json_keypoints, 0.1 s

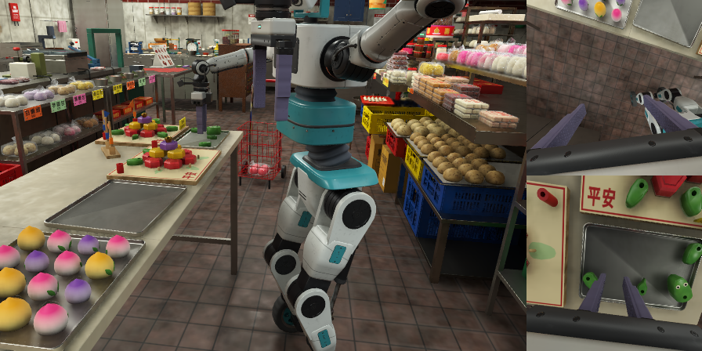R 317 -521 63, 0 0 -100, -43 -90 0, 38. L 326 407 323, 0 0 -100, 0 -100 0, 128. Base. Camera 582 1174 467, -29 -90 -34, -95 30 2
{"right": {"points": [316.4, -521.5, 183.0, 329.5, -494.8, 63.1, 304.5, -547.4, 62.9]}, "left": {"points": [325.5, 407.2, 443.4, 325.7, 333.1, 323.4, 325.5, 481.1, 323.3]}, "base": [0.0, 0.0, 0.000]}

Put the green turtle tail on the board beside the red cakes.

{"right": {"points": [281.5, -556.2, 176.4, 295.7, -530.5, 56.5, 268.0, -581.8, 56.4]}, "left": {"points": [325.5, 407.1, 443.4, 325.8, 333.1, 323.4, 325.5, 481.1, 323.4]}}
